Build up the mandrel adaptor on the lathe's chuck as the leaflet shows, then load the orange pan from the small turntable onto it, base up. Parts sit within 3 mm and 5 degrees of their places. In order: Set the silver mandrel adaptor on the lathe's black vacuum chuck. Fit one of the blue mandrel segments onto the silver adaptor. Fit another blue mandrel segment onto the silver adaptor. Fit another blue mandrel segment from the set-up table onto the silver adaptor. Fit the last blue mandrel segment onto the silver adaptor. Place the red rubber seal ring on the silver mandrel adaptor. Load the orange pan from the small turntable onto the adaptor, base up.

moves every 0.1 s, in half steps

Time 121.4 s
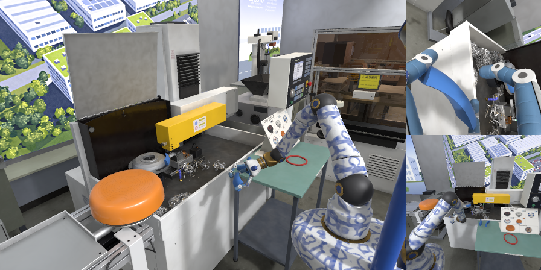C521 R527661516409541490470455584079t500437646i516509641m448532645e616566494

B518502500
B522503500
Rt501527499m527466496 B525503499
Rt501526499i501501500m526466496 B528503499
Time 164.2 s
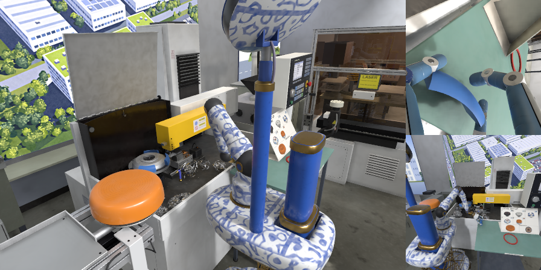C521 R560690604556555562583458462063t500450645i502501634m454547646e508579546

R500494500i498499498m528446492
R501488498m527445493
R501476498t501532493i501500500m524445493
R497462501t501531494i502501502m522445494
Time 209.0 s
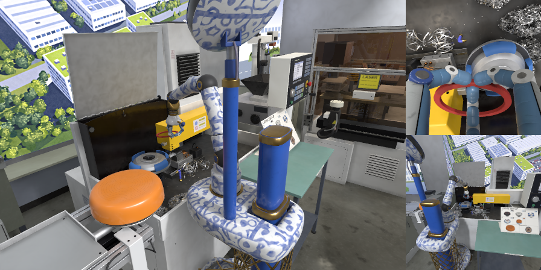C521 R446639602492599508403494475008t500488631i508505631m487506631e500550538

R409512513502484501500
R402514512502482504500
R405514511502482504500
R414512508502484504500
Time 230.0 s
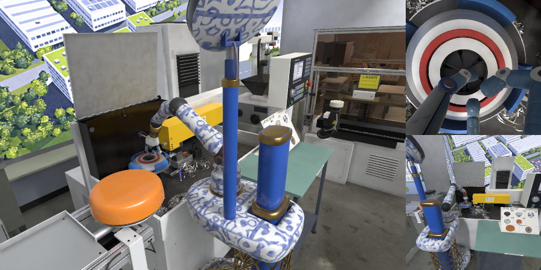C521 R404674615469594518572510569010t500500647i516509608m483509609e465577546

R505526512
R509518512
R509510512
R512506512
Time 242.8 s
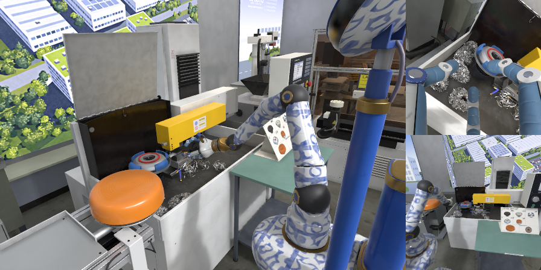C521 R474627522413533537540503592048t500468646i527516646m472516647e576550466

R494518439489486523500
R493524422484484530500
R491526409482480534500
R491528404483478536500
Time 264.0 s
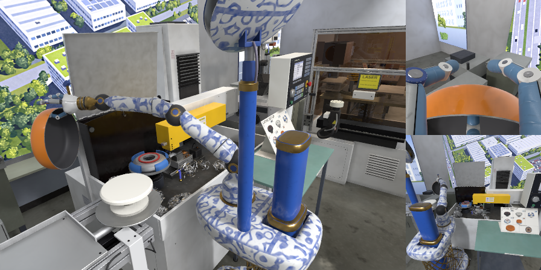C521 R323560514400500495495550586048t500468646i528516646m473516646e466576512

B509498500
B510499500
B510498500
B511498500
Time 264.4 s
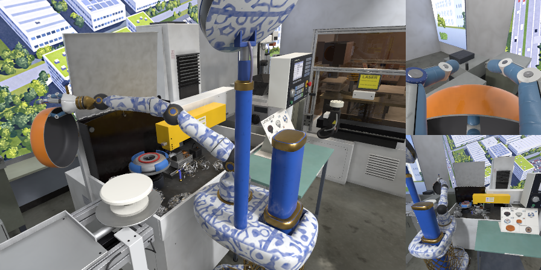C521 R321560517400500495495550586048t500468646i528516646m473516646e463576515

B511498500
B510499500
B509499501
Rm513492496 B508498500
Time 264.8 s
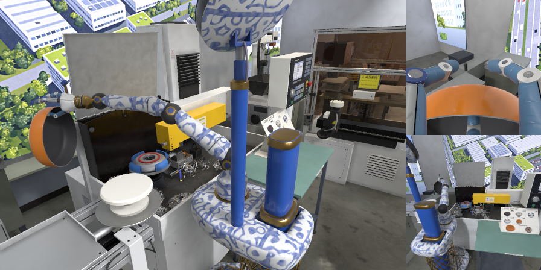C521 R318560520400500495495550586048t500468646i528516646m473516646e460577518

B507498500
Rm513492496 B506499500
B505499500
B504499500
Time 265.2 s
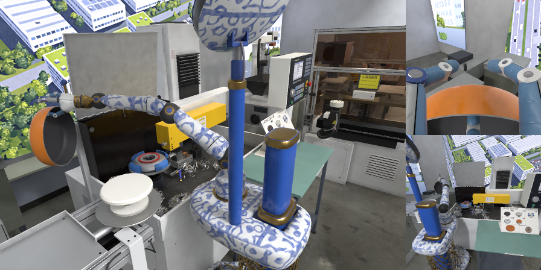C521 R316560522400500495495550586049t500468646i528516646m472517647e459576520

Rm514491495
hold
B502500500
B504500500
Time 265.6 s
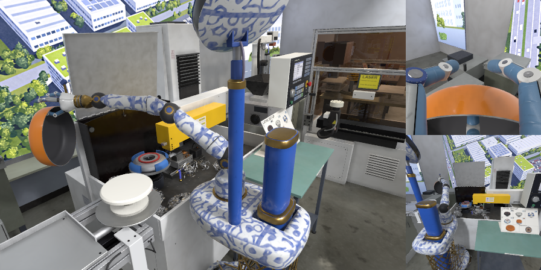C521 R316559523400500495495550586049t500468646i528516646m471516647e458576521

Rm515492494 B505499500
B507499500
B508499500
B509498500
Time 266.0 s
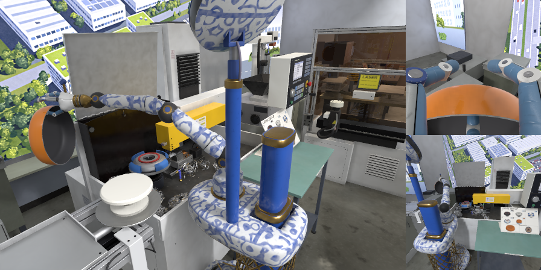C521 R313560525400500495495550586048t500468646i528516646m472516646e456576523

B510498500
B510498500
B509498500
B509498500
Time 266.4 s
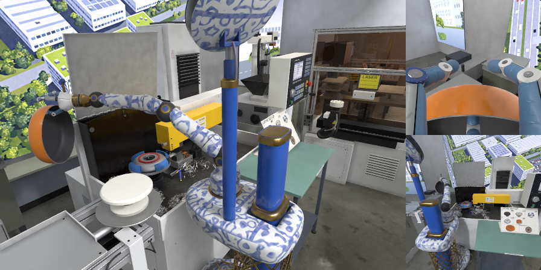C521 R311560528400500495495550586048t500468646i528516646m472516646e454577526

B508499500
B506499500
B503500500
hold
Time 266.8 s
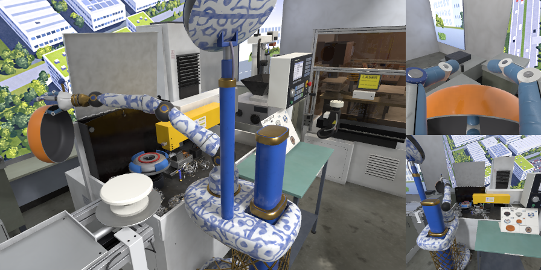C521 R310560530400500495495550586048t500468646i528516646m473516646e452577528

hold
hold
hold
hold
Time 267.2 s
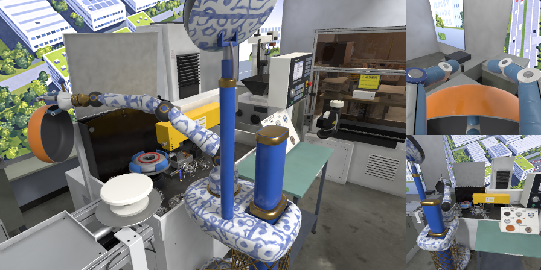C521 R309560530400500495495550586048t500468646i528516646m472516646e452576528

R505502503m514493495
R509506508
R515508518
R519512523
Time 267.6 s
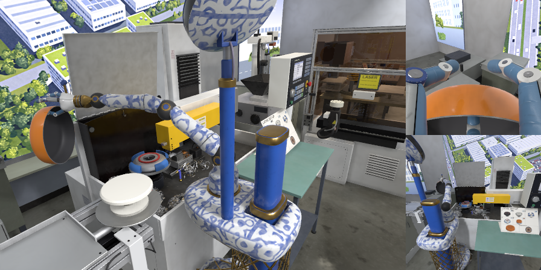C521 R311562532400500495495550586048t500468646i528516646m473516646e454576531

R526522531500498500500
R529528538m513492495
R535532546m513492496
R539538551500498500500
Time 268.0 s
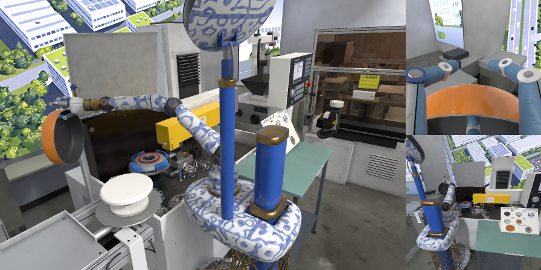C521 R317569541400500494495550587048t500468646i528516646m472516647e460576542

R544544556
R546548560
R550550562500496500500
R548548563
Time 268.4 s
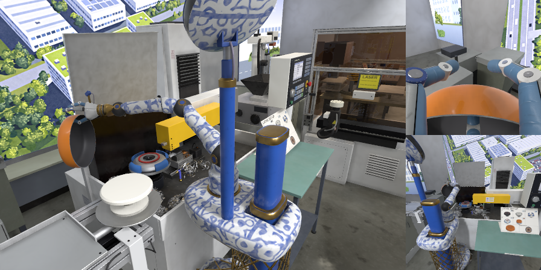C521 R327580553400500493494550587048t500468646i528516646m471515647e470581557

R547548562499496502500
R547552562m515493494
R547552562m515493494
R547552562500496500500
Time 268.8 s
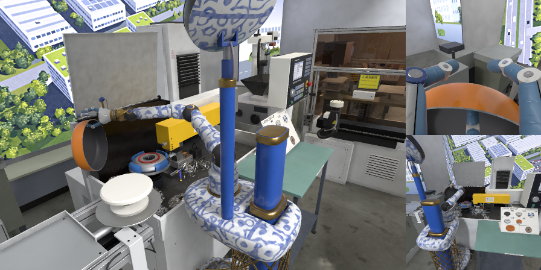C521 R336592566400500492493550586048t500468646i528516646m472515647e479593570

R543552560
R539554560m514494495
R535552555
R531552553
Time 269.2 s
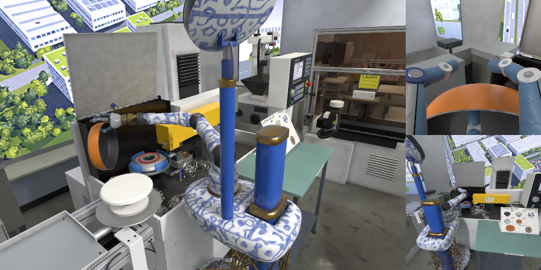C521 R344603580400500491492550586048t500468646i528516646m473518646e487607578

R528552551500498500500m513491495
R523552551
R520552549m513491495
R520554549m513491495
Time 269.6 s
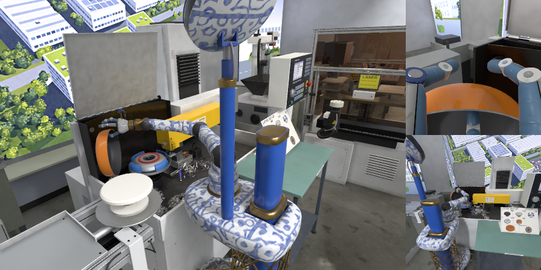C521 R349615591401500490492550586048t500468646i528516646m472516646e491622581

R518550548e501570498
R517548545e500564496
R520546542e505548496
R524540538m515493495
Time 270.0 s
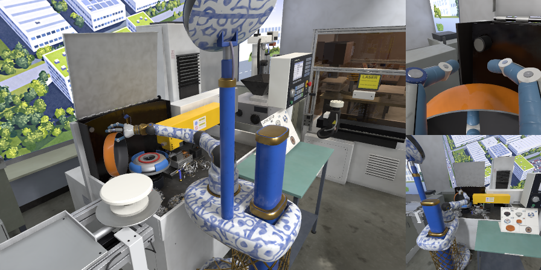C521 R353626601400500490492550586048t500468646i528516646m472516646e492634580

R529530533
R533526527
R538520522
R543514518
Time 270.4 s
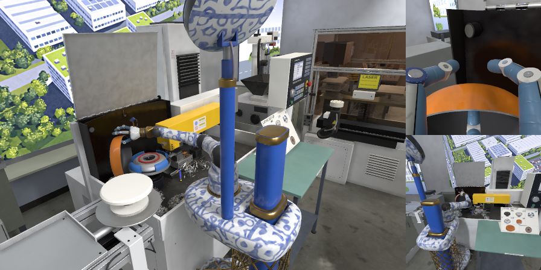C521 R360632607400500490492550586048t500468646i528516646m472517646e496640580

R547508514500498500500m514491495
R549504511
R549500508
R546498504
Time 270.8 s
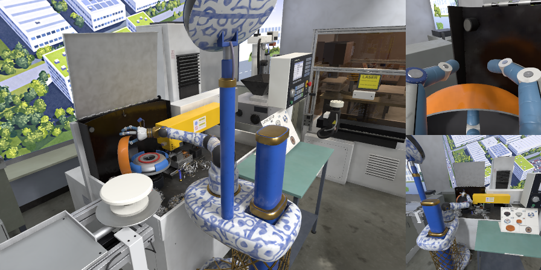C521 R370634609401500490491550586048t500468646i528516646m472516646e505642582

R542498504
R535498504
R528498503
R522496502
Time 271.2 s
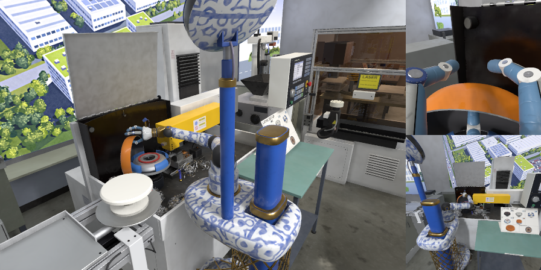C521 R377635610401500490491550586048t500468646i528516646m472517646e513643582

R516496500499500502500m514491495
R512496500
Rm514491495
hold
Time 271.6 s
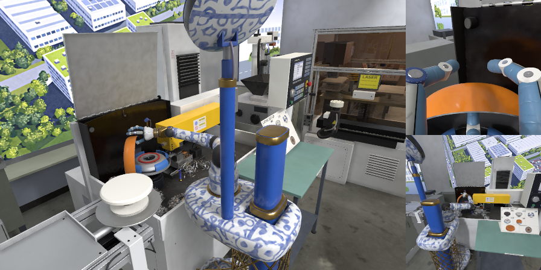C521 R379635610401500490491550586048t500468646i528516646m472516646e515644582

hold
hold
R507494500
R514492499
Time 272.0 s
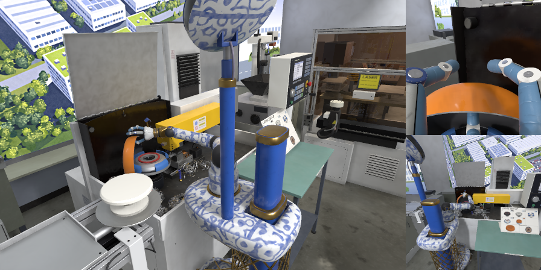C521 R379635610401500490491550586048t500468646i528516646m472516646e515644582

R525490501e521500501
R534488501e529504498
R543488502
R548490501
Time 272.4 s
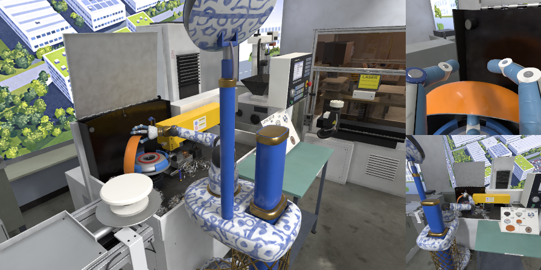C521 R387634611400500490491550586048t500468646i528516646m472516647e521644582

R550496502
R550500502m515491495
R549504503
R549508503499498502500
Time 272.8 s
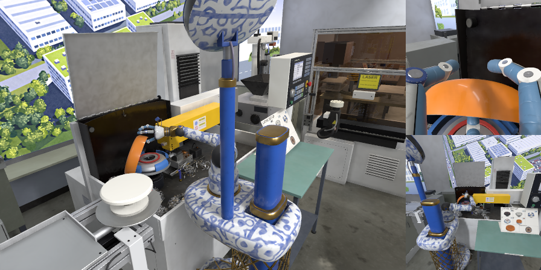C521 R397635612400500490491550586048t500468646i528516646m472516647e530646581

R551512504m515492495
R551514504e539510488
R548516505501500503500e538504490
R546518504e537504489
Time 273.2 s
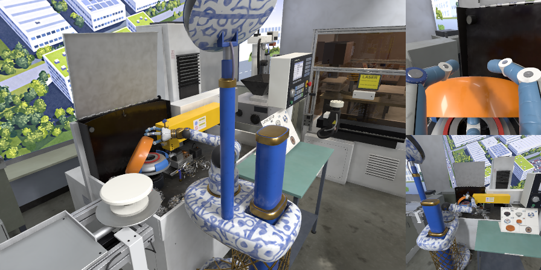C521 R406639613401498490490550586047t500468646i528516646m474515647e538649578

R546518504501500503500e536506486
R547518502500498504500m512493495e533504487
R546522504m510494495e533502487
R545524506499500502500m508495496e531504486
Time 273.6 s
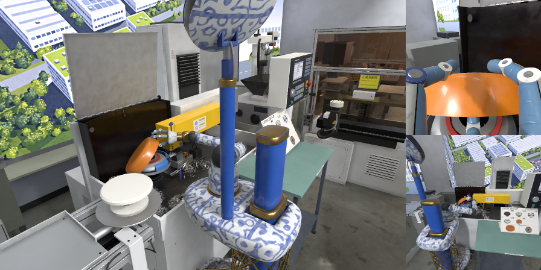C521 R415644613401495489488550586043t500468646i528516646m479512645e545651575

R545526503499500502500m506496497e529506487
R545528503500500504500m504498498e530508485
R542534504500500504500m502499499e524508486
R539534505501500503500m500499500e522506487
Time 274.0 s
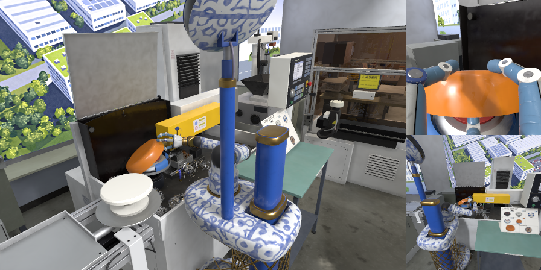C521 R424650614401490490486550586044t500468646i528516646m478513644e550654571

R535532504499500502500m500500501e518504490
R528528503499498502500m500500501e513500494
R522520502e511494497
R513514501500500500500m501499500e507492500
